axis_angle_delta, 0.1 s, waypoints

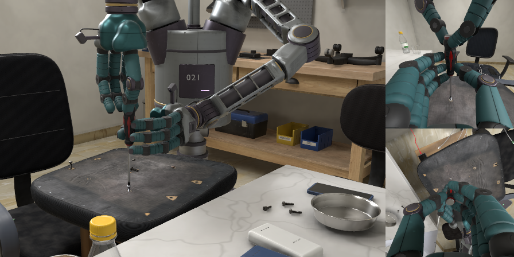R 842 -257 219, 0 0 -100, -89 -45 0, 18, tips 0 -23 231, 37 6 232, 0 24 234, -37 17 235. L 827 -238 126, 75 -67 -1, -67 -75 0, 18, tips 0 26 232, 37 -26 234, 0 -20 235, -37 -14 234. Camera 2074 -177 461, -97 8 -25, 8 100 1

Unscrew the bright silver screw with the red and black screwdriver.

right position: 0.3 0.3 -0.3; rotation: 0.00 0.00 1.00 14.4; gripper: 0.4; thumb: 0.0 0.9 -0.3; index: 0.0 0.0 0.0; middle: 0.0 -0.8 -0.3; ring: 0.0 -0.7 -0.3
left position: -0.1 -0.1 0.0; rotation: 0.46 0.28 0.84 0.2; gripper: 0.3; thumb: 0.0 -0.5 -0.2; index: 0.0 0.3 -0.1; middle: 0.0 0.2 -0.1; ring: 0.0 0.2 -0.1
